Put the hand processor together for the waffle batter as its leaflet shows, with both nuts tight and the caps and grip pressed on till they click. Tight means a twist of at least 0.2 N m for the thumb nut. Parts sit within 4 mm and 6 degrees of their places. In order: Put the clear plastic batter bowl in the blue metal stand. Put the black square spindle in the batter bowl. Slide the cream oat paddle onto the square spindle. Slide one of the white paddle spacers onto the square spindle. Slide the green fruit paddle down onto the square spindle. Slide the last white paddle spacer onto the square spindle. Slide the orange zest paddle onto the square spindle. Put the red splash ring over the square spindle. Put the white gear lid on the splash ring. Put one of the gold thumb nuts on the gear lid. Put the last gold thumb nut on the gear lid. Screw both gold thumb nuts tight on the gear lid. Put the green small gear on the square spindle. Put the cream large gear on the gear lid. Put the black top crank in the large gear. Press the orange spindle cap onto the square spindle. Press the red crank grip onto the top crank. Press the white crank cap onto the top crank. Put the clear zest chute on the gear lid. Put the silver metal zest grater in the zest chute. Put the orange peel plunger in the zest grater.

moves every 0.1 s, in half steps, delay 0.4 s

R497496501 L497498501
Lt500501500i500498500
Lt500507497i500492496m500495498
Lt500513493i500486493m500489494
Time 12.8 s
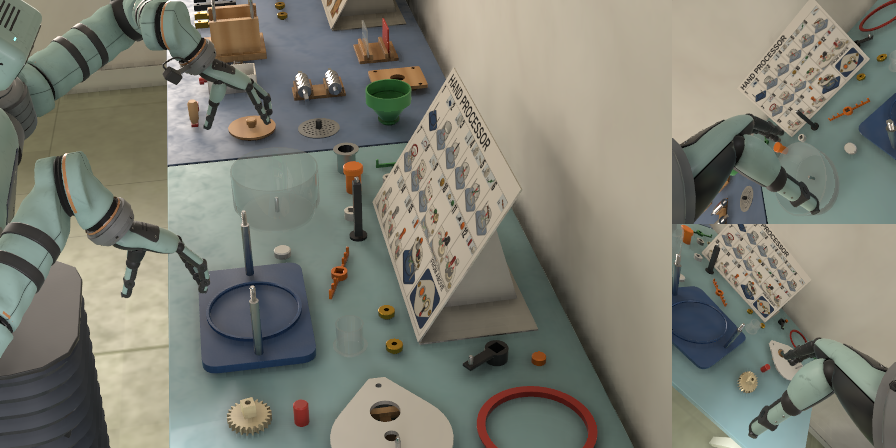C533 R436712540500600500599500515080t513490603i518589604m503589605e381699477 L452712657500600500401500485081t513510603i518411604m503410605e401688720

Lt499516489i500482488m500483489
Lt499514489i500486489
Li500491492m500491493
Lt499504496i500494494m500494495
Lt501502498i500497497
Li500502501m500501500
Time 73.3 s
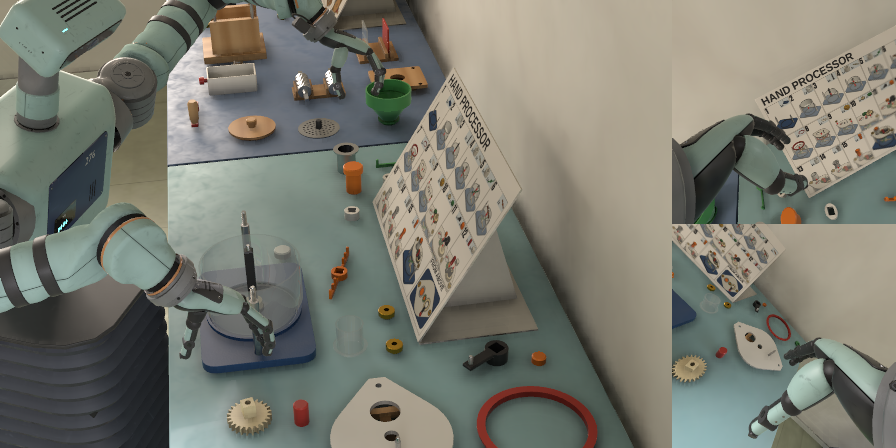C533 R459714510500600500599500511080t513490603i518589604m503589605e364686499 L507713681507593464402500481046t512490604i520432605m506431605e431684747

L520612538
L509604523
L502582508
L499554502
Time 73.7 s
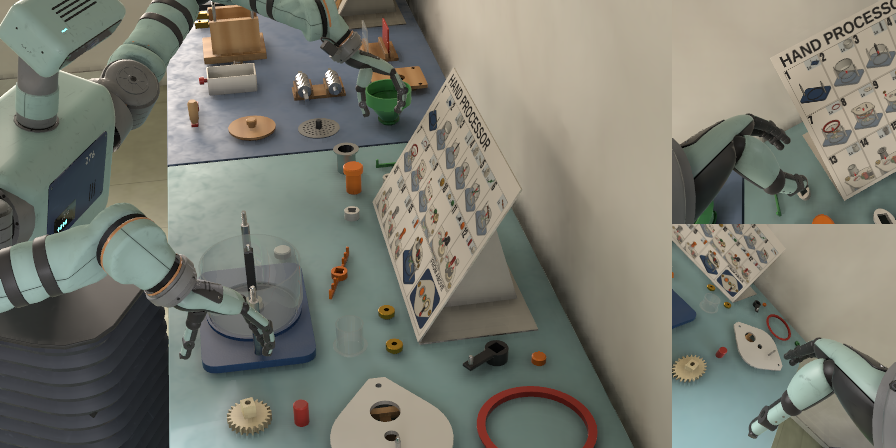C533 R459714510500600500599500511080t513490603i518589604m503589605e364686499 L516735696507593465402500481046t512490604i520432605m506431605e428684748

L497526501
L497508501
hold
hold
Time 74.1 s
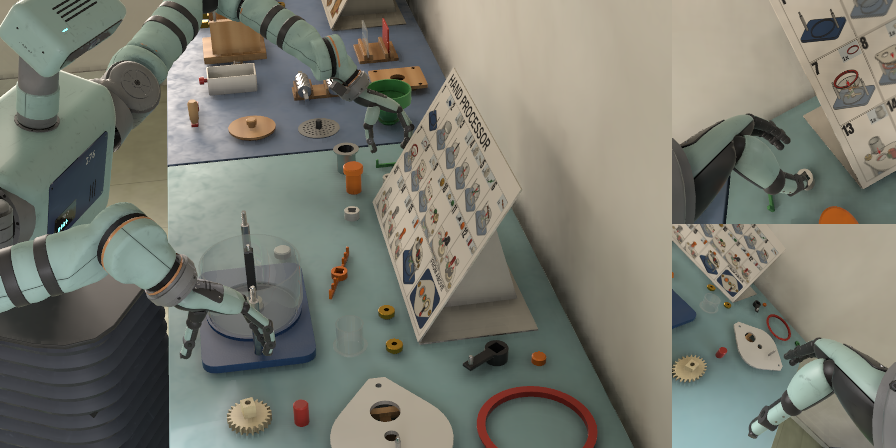C533 R459714510500600500599500511080t513490603i518589604m503589605e364686499 L518753700507593465402500481046t512490604i520432605m506431605e432689748

hold
hold
L498496499
L499496497
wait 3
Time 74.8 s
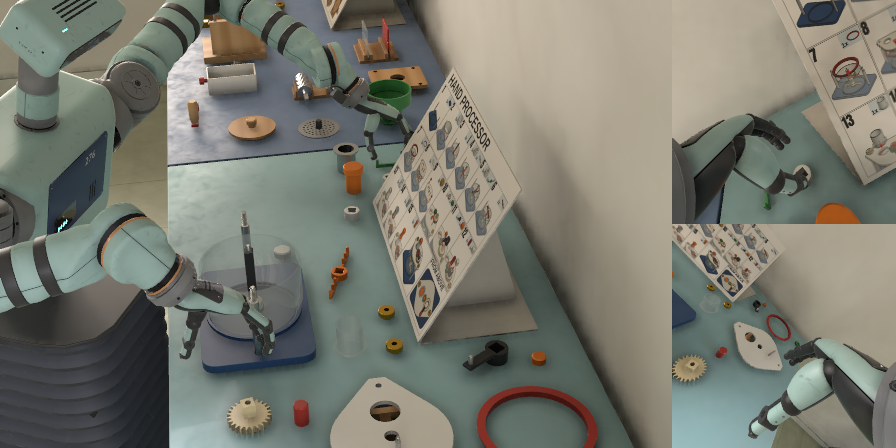C533 R459714510500600500599500511080t513490603i518589604m503589605e364686499 L518754700507593465402500481046t512490604i520432605m506431605e432689748

L496516499500488500500
L494536501500478500500
L496544499500480500500
L497544498500486500500
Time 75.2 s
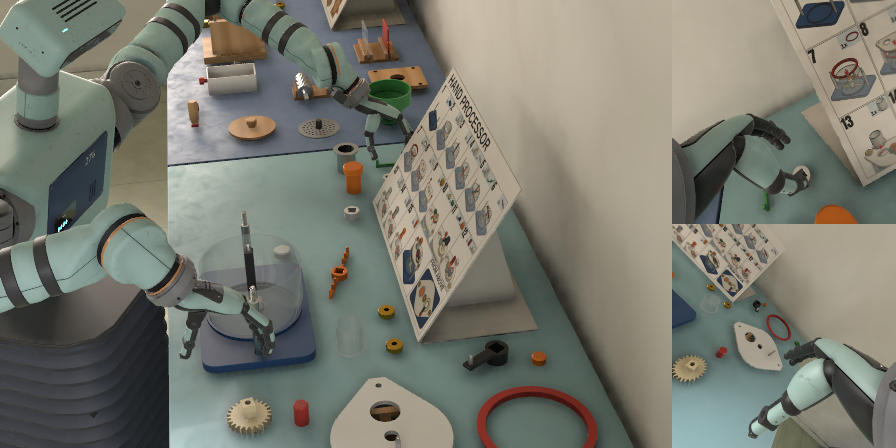C533 R459714510500600500599500511080t513490603i518589604m503589605e364686499 L518754699507593465402500481046t512490604i520432605m506431605e432689748

L497536501500492500500
L497526501
L497512501
hold
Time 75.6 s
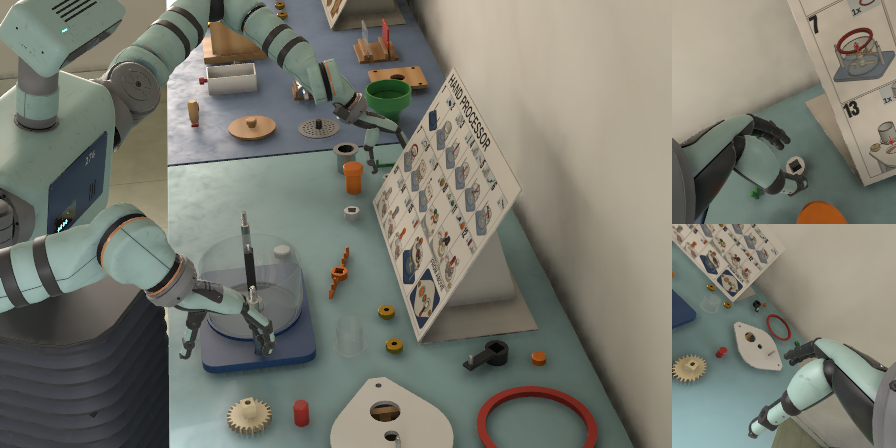C533 R459714510500600500599500511080t513490603i518589604m503589605e364686499 L518763699511593466405500468046t512490604i520432605m506431605e434692748

hold
hold
Lt501494500i500505500m500505500
hold
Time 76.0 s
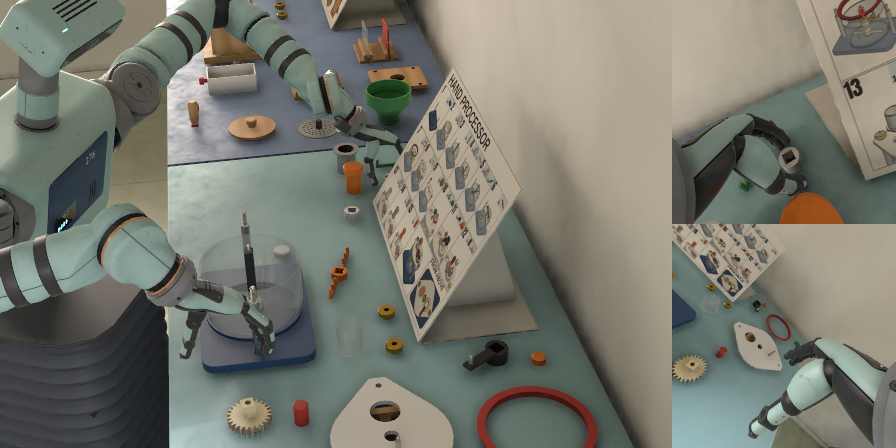C533 R459714510500600500599500511080t513490603i518589604m503589605e364686499 L518768699512593466406500466046t512490604i520432605m506431605e436696748

Li500505500m500505500
Lt500496500i500505500m500505500
Lt500496500i500505500m500505500
Lt500496500i500505500m500505500
Lt500496500i500505500m500505500
Lt500496500i500505500m500505500
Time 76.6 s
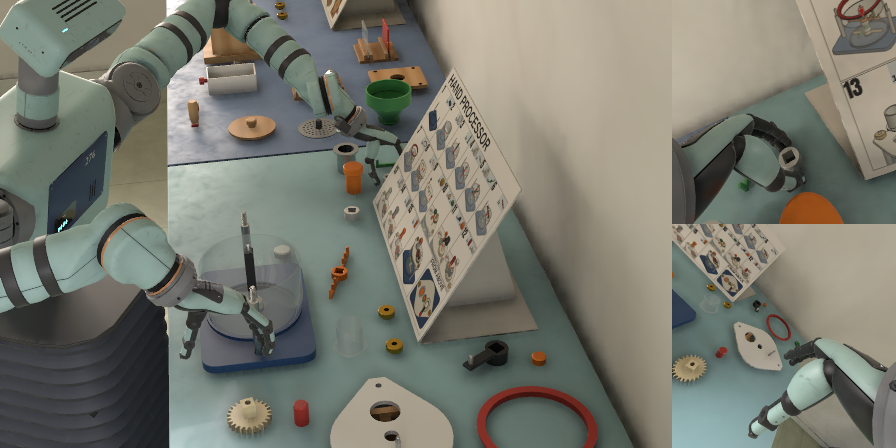C533 R459714510500600500599500511080t513490603i518589604m503589605e364686499 L518768699512593466406500466035t513484604i520437605m506436605e437696748

Lt500499500i500505500m500505500
Lt500498499i500501499m500501499
Lt500492498i500502499m499502498
Lt501487497i499503499m499504498
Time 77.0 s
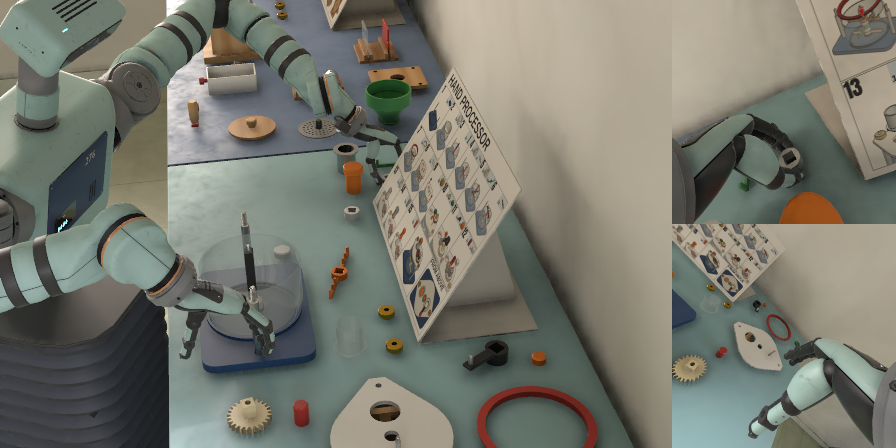C533 R459714510500600500599500511080t513490603i518589604m503589605e364686499 L518768699512593466406500466025t513480605i520443605m506442605e436696748

Lt501487497i499505499m499505498
Lm500506498
Li499506498
hold
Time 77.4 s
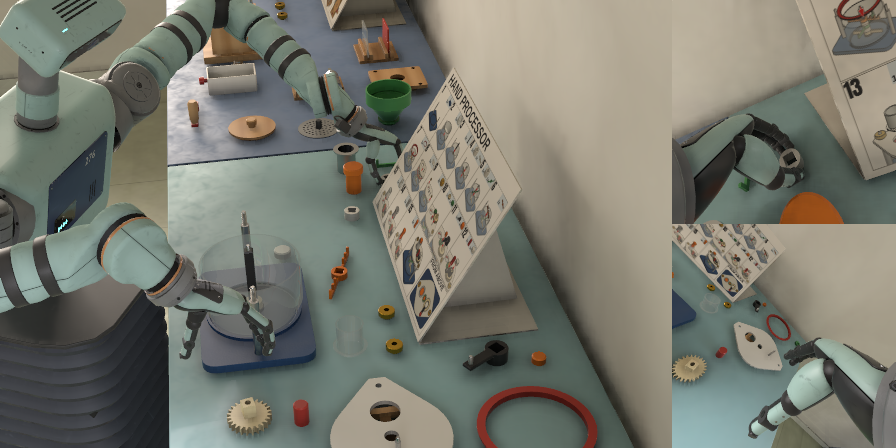C533 R459714510500600500599500511080t513490603i518589604m503589605e364686499 L518768699512593466406500466024t513480604i520445605m506444605e436696748

hold
L497474501
L497450501
L493428496501504498500
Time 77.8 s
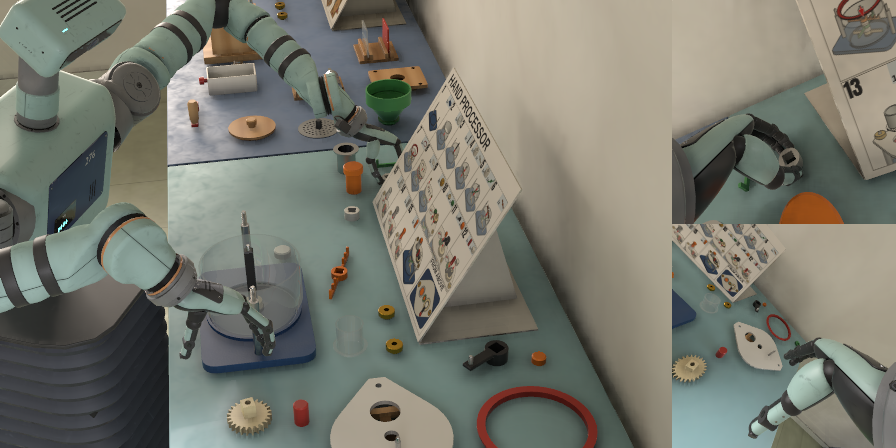C533 R459714510500600500599500511080t513490603i518589604m503589605e364686499 L518768699512593466406500466022t513479604i520445605m505444605e436696748

L483412489501510498500
L465402474503520499500
L444400455503530499500
L428410439503538499500
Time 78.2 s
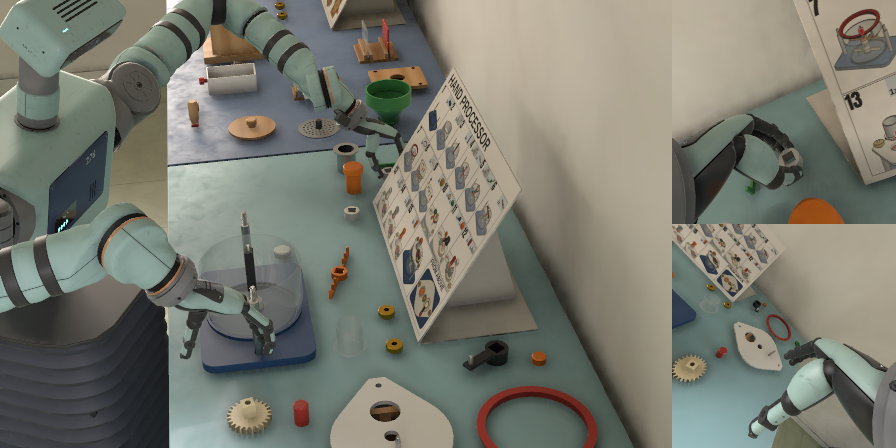C533 R459714510500600500599500511080t513490603i518589604m503589605e364686499 L518761699512593466406500467022t513479604i520445605m505444605e434691748

L419422426501542498500e466478504
L416436417502544497500
L415448411502544497500
L415456404501546498500
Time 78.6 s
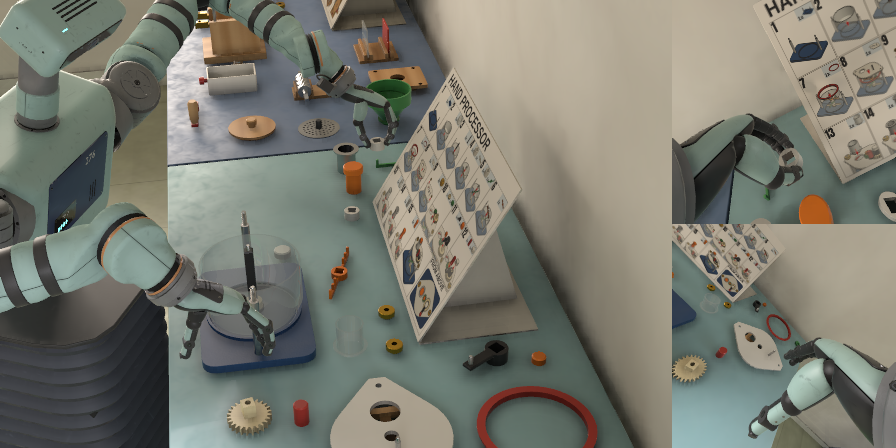C533 R459714510500600500599500511080t513490603i518589604m503589605e364686499 L508740692507594467401502484022t513479604i520445605m505444605e424681749

L416462400501546498500
L421470396502548497500
L423474392501550496500
L426480388501550496500
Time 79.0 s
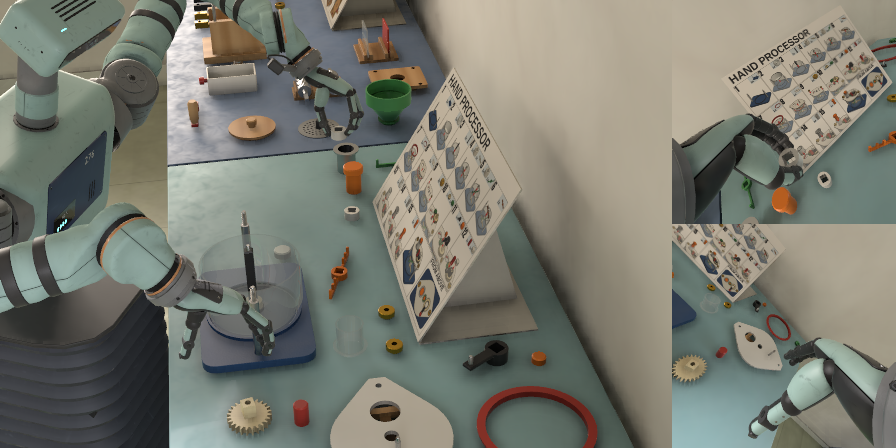C533 R459714510500600500599500511080t513490603i518589604m503589605e364686499 L490727673500595468401505516022t513479604i520445605m505444605e421680749

L431484384501552496500e627548434
L439488379498556496500
L444494375498558496500
L452500374497560493500
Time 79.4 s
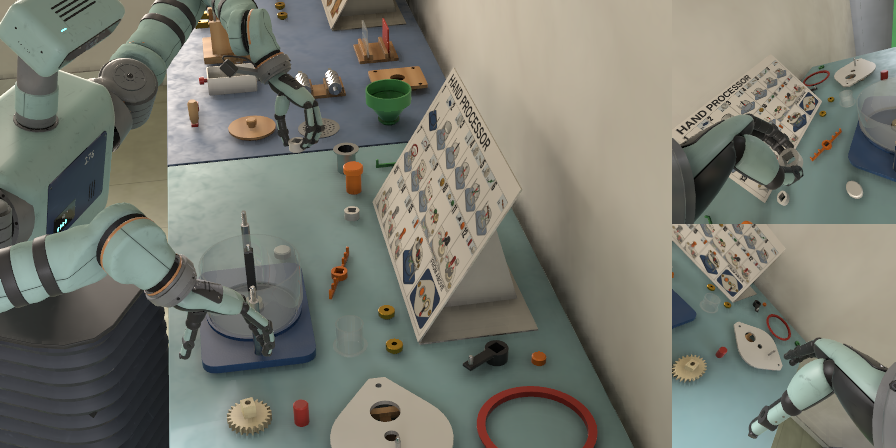C533 R459714510500600500599500511080t513490603i518589604m503589605e365686499 L475722653493596472411507546022t513479604i520445605m505444605e432685747

L462506373496562492500
L480516390494560494500
L494524412493554496500
L501530441495538497500
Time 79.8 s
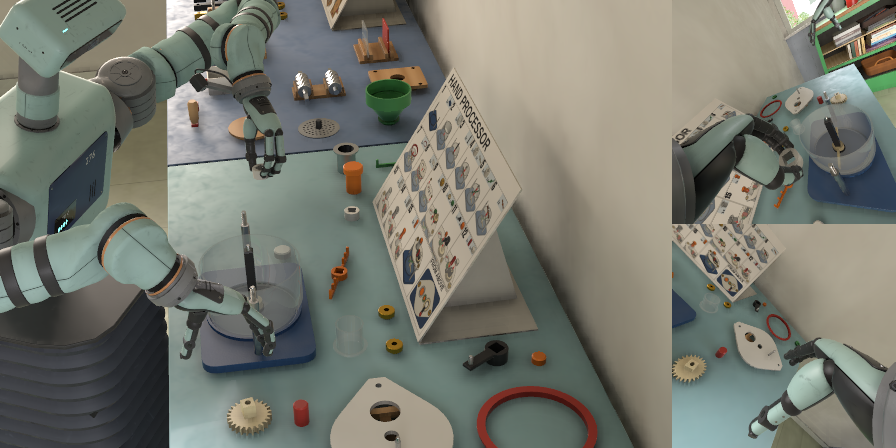C533 R459714510500600500599500511080t513490603i518589604m503589605e364686499 L462720627485596477438509578022t513479604i520445605m505444605e460694728

L504528469497522498500
L502516489
L500504500
L499500502498500499500t500489497
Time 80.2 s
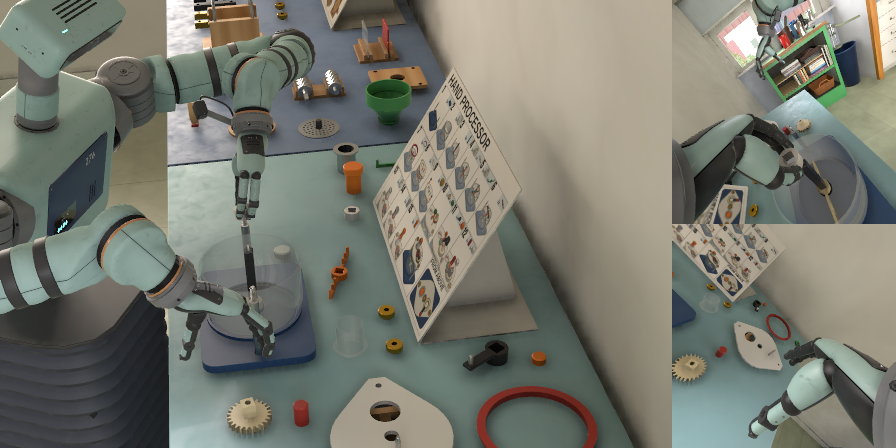C533 R459714510500600500599500511080t513490603i518589604m503589605e364686499 L457724601480597483482513597022t513479604i520445605m505444605e475707699

L499498502
L499498502
L498510503503504492500
L496520507506508485500
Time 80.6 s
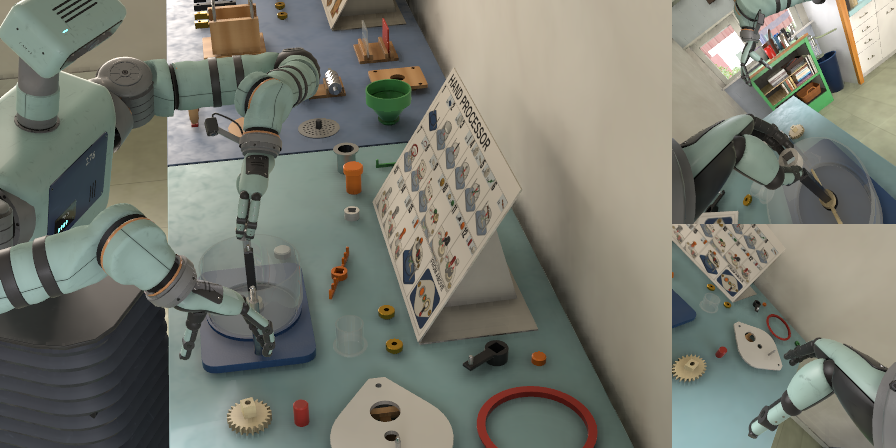C533 R459714510500600500599500511080t513490603i518589604m503589605e364686499 L458728598480597484488514598022t513479604i520445605m505444605e475710698

L496520507505506489500
L494514506
L495510504
L498506503
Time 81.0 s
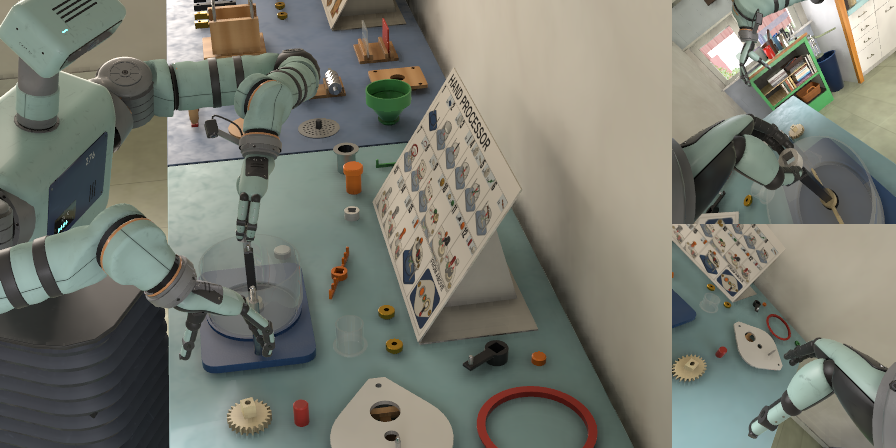C533 R459714510500600500599500511080t513490603i518589604m503589605e364686499 L458730598484598485491513599022t513479604i520445605m505444605e475711697

L502502501
L504500498
L504498498
L504498498
